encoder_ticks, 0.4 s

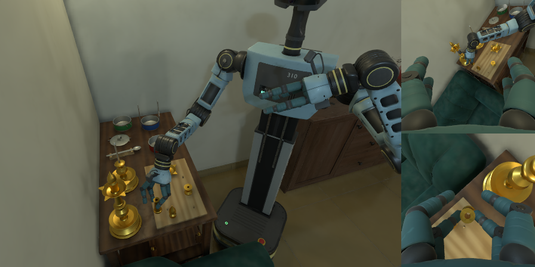R joints 19 18 -11 87 20 -70 92, 603 -261 138, 53 7 -84, 14 -99 0, 38, tips 19 -27 131, 19 27 131, -19 14 132, -19 -16 132. L joints 66 40 -26 117 -79 82 -125, 425 49 571, 19 -83 -53, -91 6 -42, 112, tips 19 66 131, 19 -66 131, -19 -66 131, -19 66 131. Torso joints 812. Base. Camera 980 155 867, -69 -40 -60, -52 86 2
2269,2258,1922,3041,2277,1247,3096,38,19,-27,131,19,27,131,-19,14,132,-19,-16,132,2797,2498,1747,3380,1145,2984,623,112,19,66,131,19,-66,131,-19,-66,131,-19,66,131,812,0,0,2048

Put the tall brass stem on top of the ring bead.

2274,2270,1935,3073,2290,1207,3094,38,19,-27,132,19,27,132,-19,3,129,-19,-5,130,2796,2499,1748,3380,1145,2984,623,112,19,66,131,19,-66,131,-19,-66,131,-19,66,131,812,0,0,2048
